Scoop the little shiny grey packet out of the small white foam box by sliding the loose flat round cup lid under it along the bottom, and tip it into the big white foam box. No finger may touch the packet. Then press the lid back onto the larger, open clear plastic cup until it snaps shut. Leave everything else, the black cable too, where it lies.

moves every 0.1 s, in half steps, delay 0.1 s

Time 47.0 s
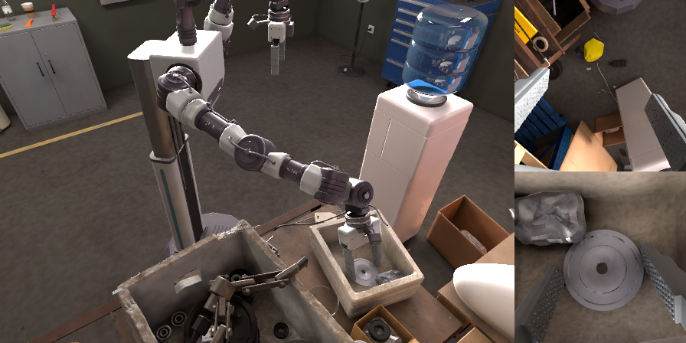C541 R571709383520588457414494449081e496645438 L515621522500600500522500598104e481545585

R502496505505458496500
R504496505505460496500
R503496503505464496500
R502496504503476497500
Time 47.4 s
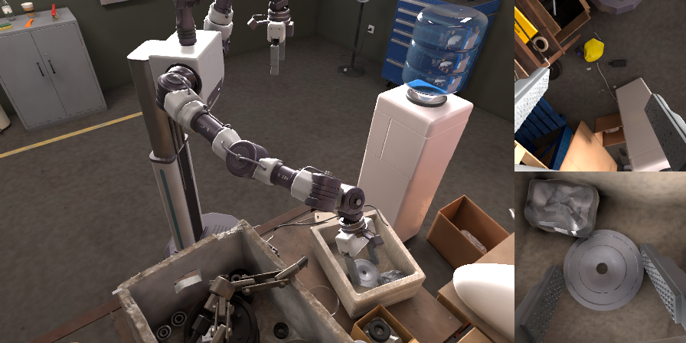C541 R572709383532589466431497428081e491646433 L515621522500600500522500598104e481545585

hold
hold
hold
hold
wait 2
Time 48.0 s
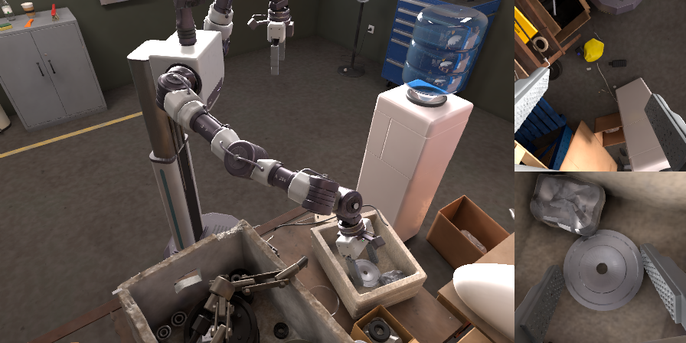C541 R572709383535589470437499423081e490646432 L515621522500600500522500598104e481545585

hold
R494498505
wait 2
R497496503501500502500
hold
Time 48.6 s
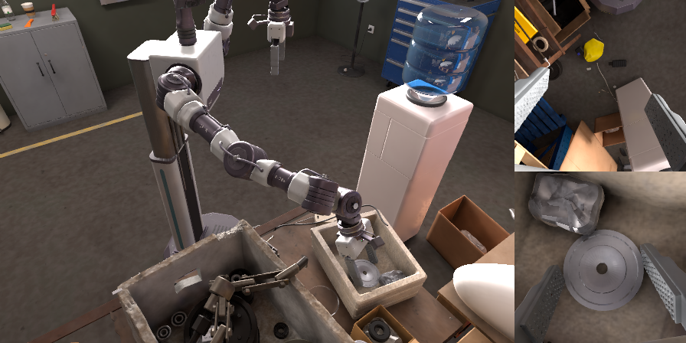C541 R572709383535589470436499423081e489646432 L515621522500600500522500598104e481545585

R497496503501506502500
R497496503500518504500
R497496503500530504500
R497498503500538504500e537482534
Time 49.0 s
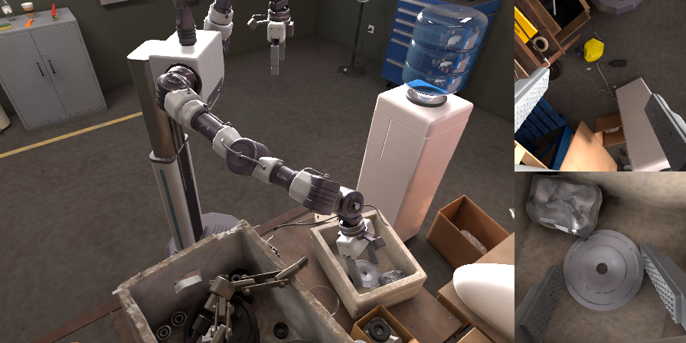C541 R572709383531590468431498427081e494643435 L515621522500600500522500598104e481545585

R498498501497542503500
R498498501497542503500e535492539
R496498502497540503500e530500537
R495498502499538503500
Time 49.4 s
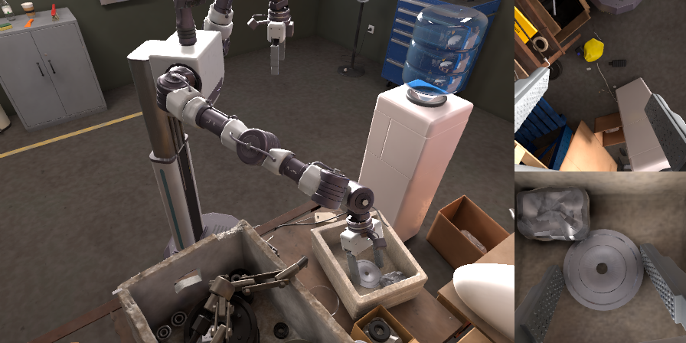C541 R573709382521590462416496446081e499641440 L515621522500600500522500598104e481545585

R495498504501524502500e515512524
R494500507502500499500e495524498
R495500504501478497500e473538475
R496498502503464497500
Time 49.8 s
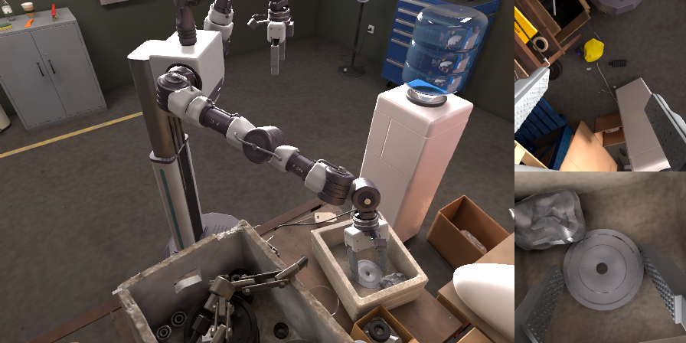C541 R573709382513590460409495459081e501643444 L515621522500600500522500597104e481546585

R497498503505458498500
R500498504505456498500
R501498506504458498500
R501498506502462499500e497486493
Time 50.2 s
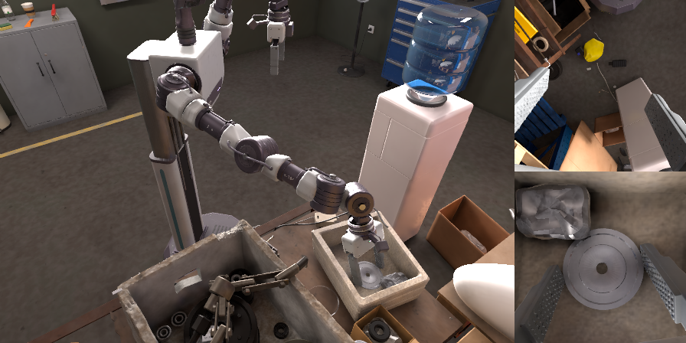C541 R573709381524591466422498438081e496645438 L515621522500600500522500598104e481545585

R501498506503466501500e498486495
R500498504503468501500e499492498
R499498503503476501500
hold
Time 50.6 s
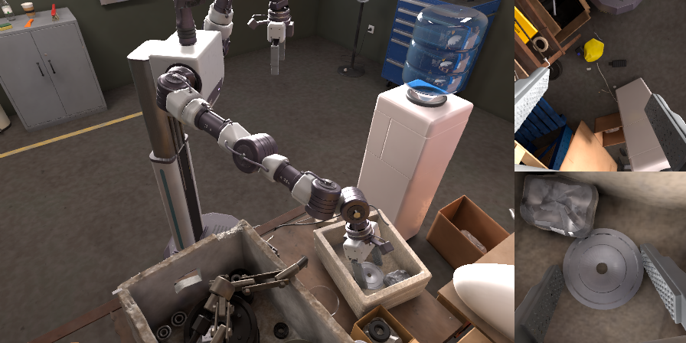C541 R575710381531592475439499421081e495643437 L515621522500600500522500598104e481545585

hold
hold
R490498507498512496500e487540495 L499502498499496503500
R485498507496526495500 L500506491498490505500
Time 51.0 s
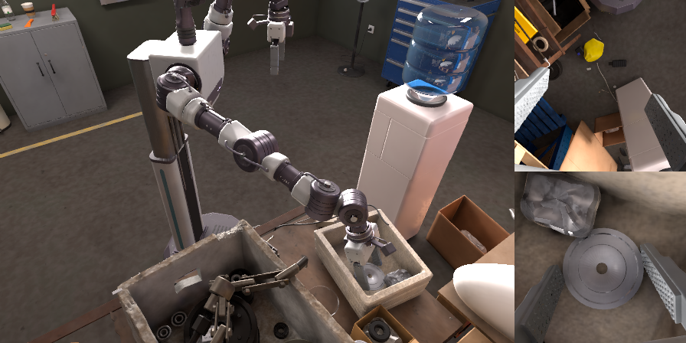C541 R575710381532592477443499418081e496642437 L515621522500600500522500598104e481545585

R484498507492536493500 L504512479496482511500
R488494508491538489500 L506516471494476516500
R491494504488538488500 L508520464493470519500
R492496501486536489500 L509522461492466521500
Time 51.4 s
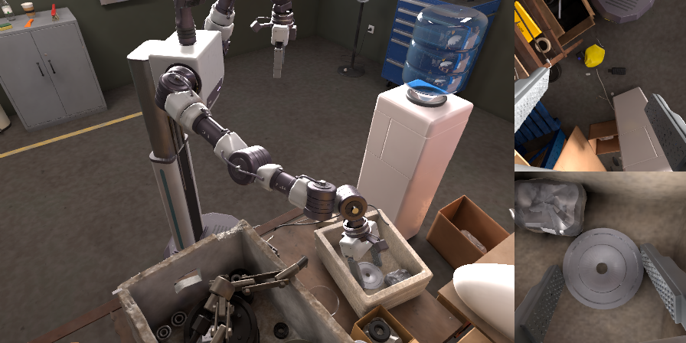C541 R573710382531589467428499431081e491655436 L516623518494600498512503599104e487548583

R493498499483534488500 L510524458492464521500
R493502499482530489500 L511522457490464522500
R493504499487520491500 L511522456490464522500
R494506501494510496500 L509522456491464524500
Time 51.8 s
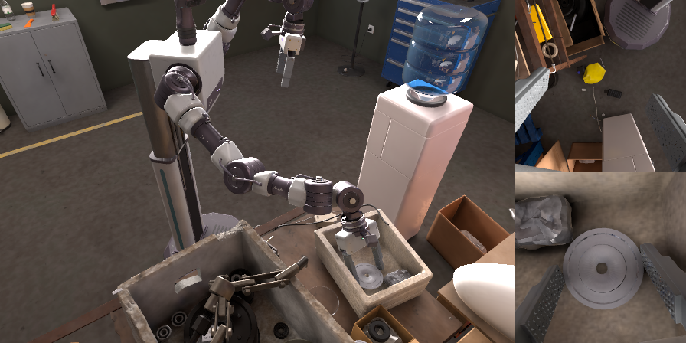C541 R572709381528583451414499449081e487665437 L518628510481598490488507599104e499555580

L509524456493464523500
L511524456490464522500
R494502505 L512524455490464522500
R489502509 L513522457490464522500
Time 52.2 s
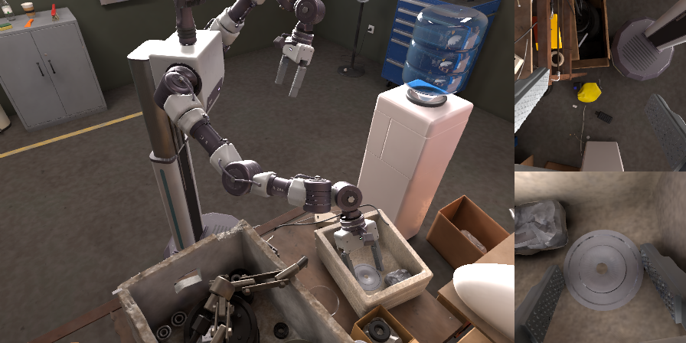C541 R572710381527581448412500453081e486666437 L520632501470593480464509593104e511564579

R485502516 L511522457493464523500
R480502520 L510522458492464521500
R479502521 L511524457490464522500
R477502521501500502500 L513526457489464520500
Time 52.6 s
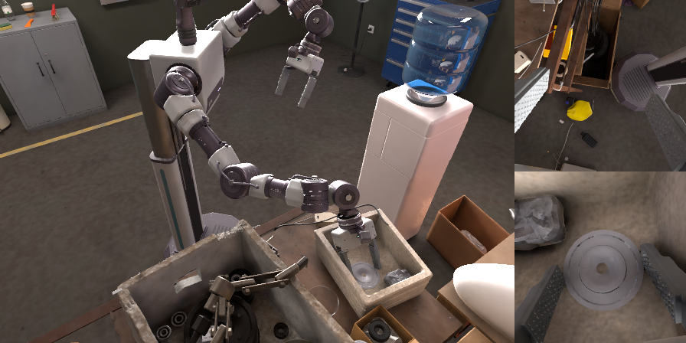C541 R570710382528580447412500453081e483669437 L523637492463587467441506581104e521574579

R479502521 L518528452487464519500
R480502520 L523530448485464516500
R483502516 L528534441482464513500
R486502513 L532538435478464510500
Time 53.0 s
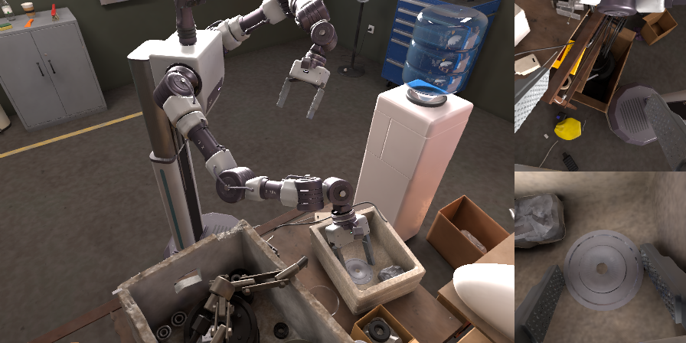C541 R567710386528580447411500454081e480674438 L527642482462579452423502564104e529586580

R492502510 L535542432476464506500
R493502508 L537544431476464504500
R494498507 L536542429476464504500
R495494504503500503500 L536542429476464504500
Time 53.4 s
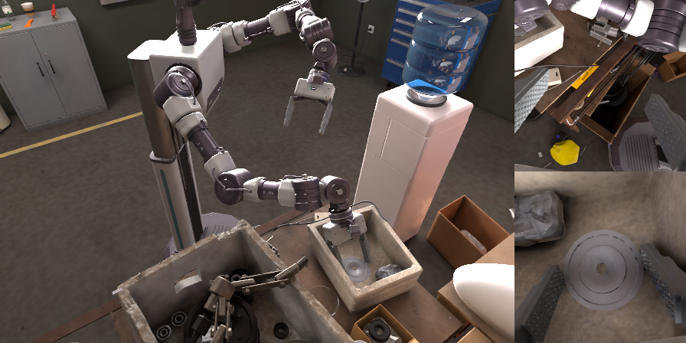C541 R565710387528580447411500454081e479675438 L533650469471569433410505544104e536599580

R498492501506500504500 L536542429476464504500
R499492498506502504500 L537542431475464503500
R497494497 L537542431475464503500
R497496497503502501500 L537542431475462503500
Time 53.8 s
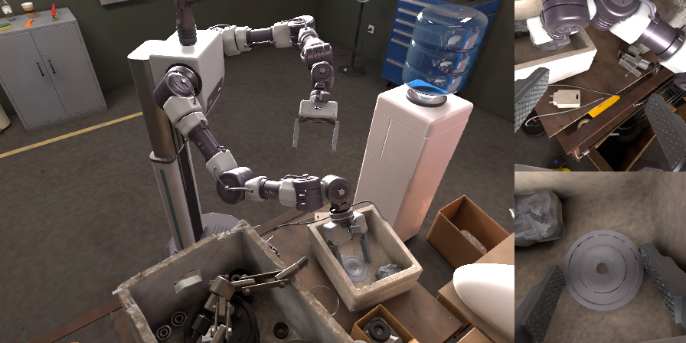C541 R565710387526582449411500454081e481674439 L541659455486557419402506521104e539614576

L535544432476462504500
L535544432476462504500
L533544432477464504500
L531546433478466501500
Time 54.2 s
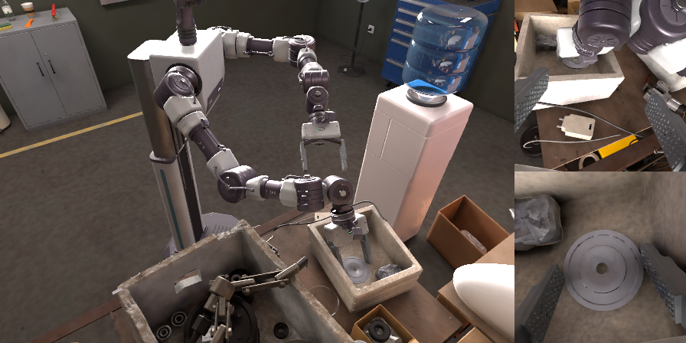C541 R565710386525583450411500455081e482673439 L548667441506543410400503495104e538629569

L526550436480468500500
L519552441481468497500
L512550449485472496500
L508548459489476496500
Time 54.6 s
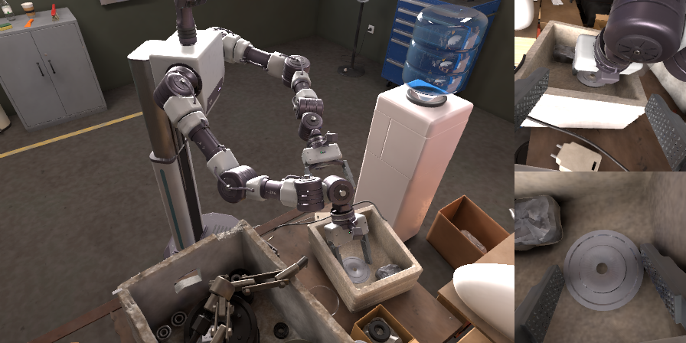C541 R565710386525583450411500455081e482673439 L554677428525532409404500474104e531644557

L506536469494484496500
L502522479496488495500
L500508491
L497502499
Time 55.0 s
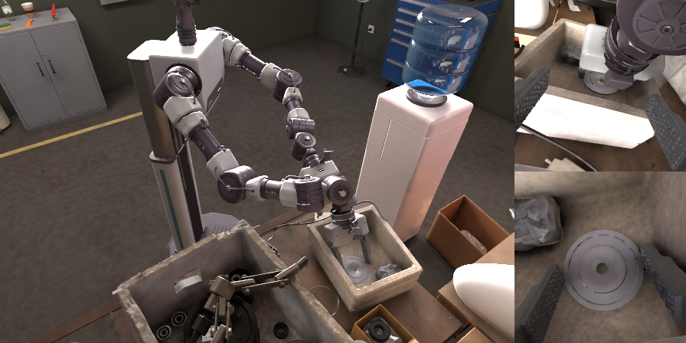C541 R565710386525583450411500455081e482673439 L556685421536527411408500462104e523652548

hold
hold
R497496503
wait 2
L496494506
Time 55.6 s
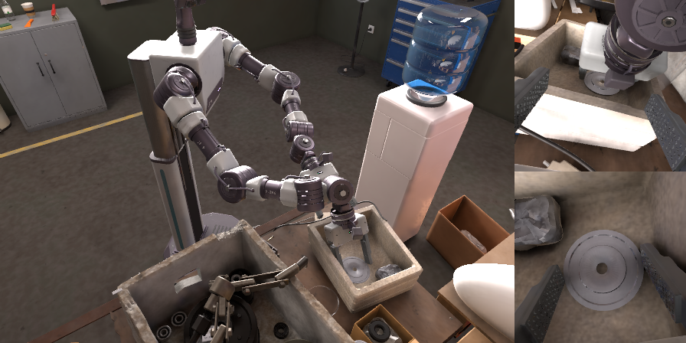C541 R565709386525583450411500455081e482673439 L556686420538526411408500461104e522653547

R499496503 L494494507
hold
R497496503
hold
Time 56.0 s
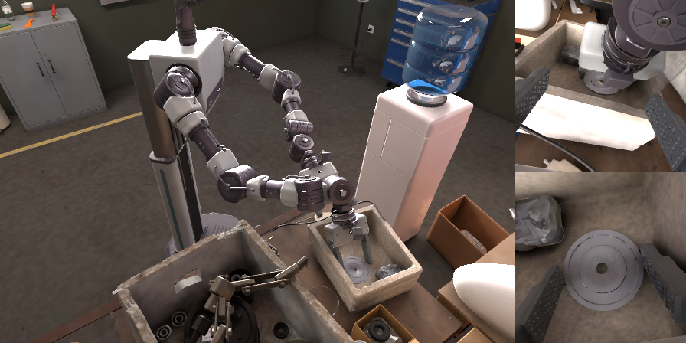C541 R565709386525583450411500455081e482673439 L555685421538526411408500461104e523653548

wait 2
L501500502500502500500
L504502500500504500500
L505506498
L504506498
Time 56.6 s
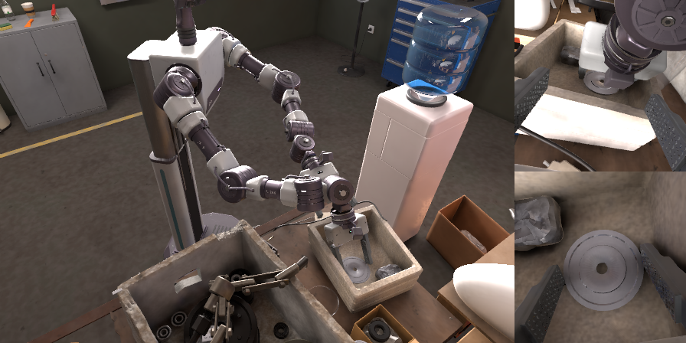C541 R565709386525583450411500455081e482673439 L556686421537526411408500462104e523653547

L504506498
L504504498
L502504499
L500502500
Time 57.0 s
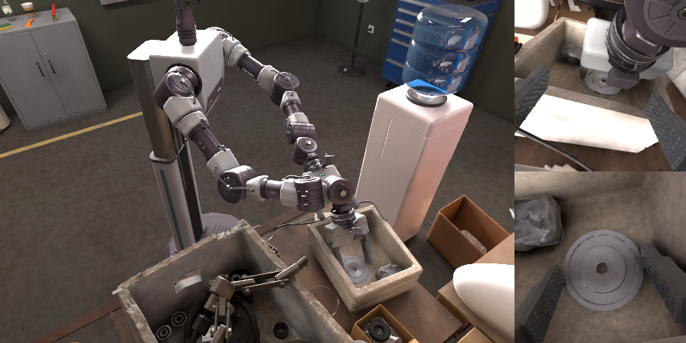C541 R565709386525583450411500455081e482673439 L557688419536526411407500463104e521653546

L499502503
hold
hold
L498498505
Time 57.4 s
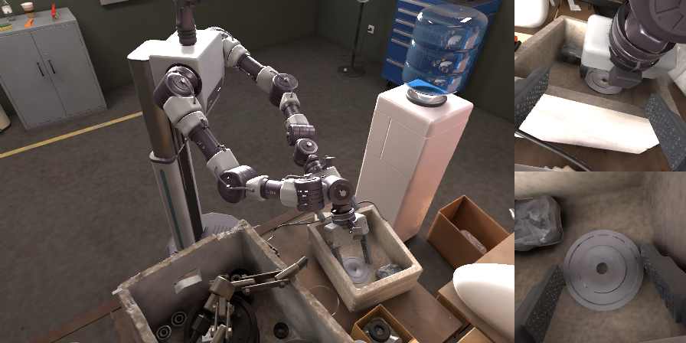C541 R565709386525583450411500455081e482673439 L557689419536526411407500463104e520654545

hold
L497500503
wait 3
L498500505
hold
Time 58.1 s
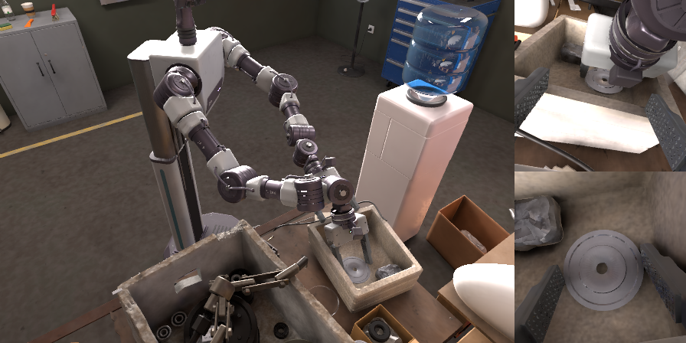C541 R565709386525583450411500455081e482673439 L557689419536526411407500462104e520654545

hold
L497502503
hold
hold
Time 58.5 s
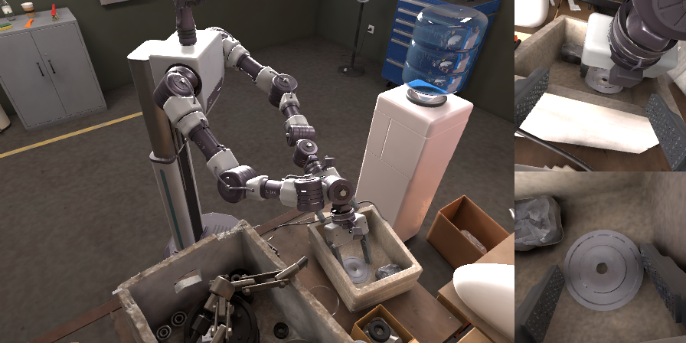C541 R565709386525583450411500455081e482673439 L557689419536526410407500462104e520655545

L497502503
hold
L497504503
hold
L497498503500500500500
hold
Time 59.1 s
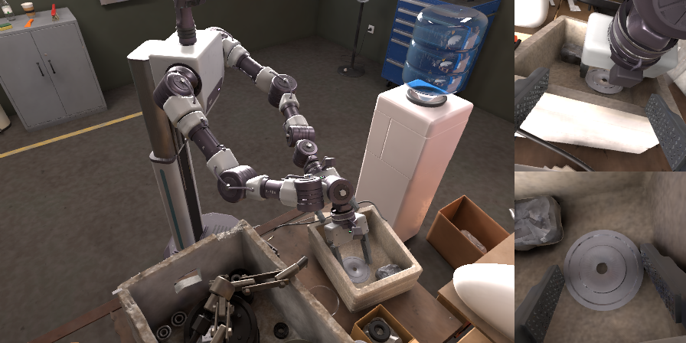C541 R565709386525583450411500455081e482673439 L557689419536525410407500462104e520655544

hold
hold
hold
hold
R503498501499500503500
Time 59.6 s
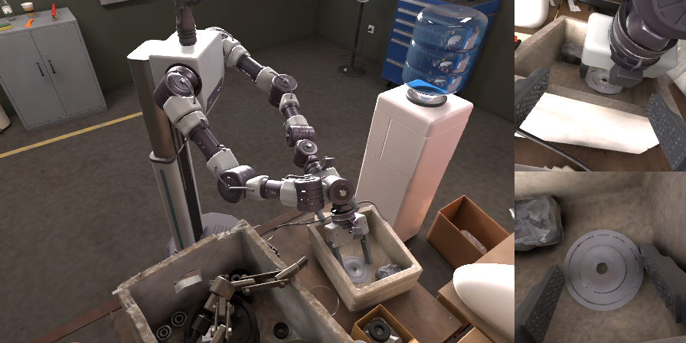C541 R565709386525583450411500455081e482673439 L557689419536525410407500462104e520655545

R505498498500500504500 L497500503
R508496494500500504500 L497502503
R506498493499500503500
R505498496
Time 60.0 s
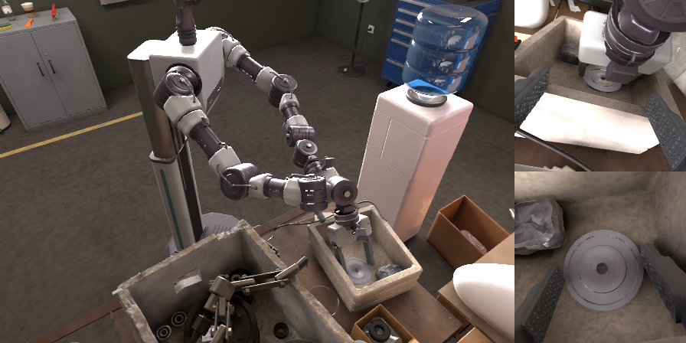C541 R567709385523584450411497455081e484670438 L557689419536525410407500462104e520655544

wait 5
R499498503
hold
hold
hold
R499498503 L497504503
R501498502501496502500 L497506503
